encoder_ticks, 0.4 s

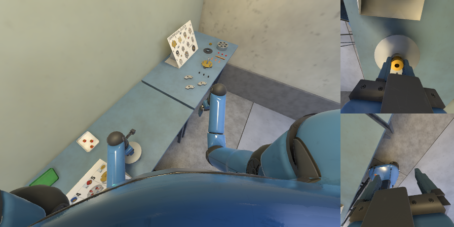R joints 15 11 104 0 -115 -15, 475 -323 179, 0 0 -100, 0 -100 0, 94. L joints -2 -16 119 0 -103 132, 331 209 102, 0 0 -100, 77 64 0, 33. Torso joints 845. Base. Camera 97 -10 895, 50 -8 -86, -17 -99 0
2222,2173,3235,2048,737,1874,94,2029,1861,3406,2048,880,3545,33,845,0,0,2048

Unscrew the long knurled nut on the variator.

2223,2173,3235,2048,738,1873,94,2031,1861,3407,2053,878,3868,44,845,0,0,2048
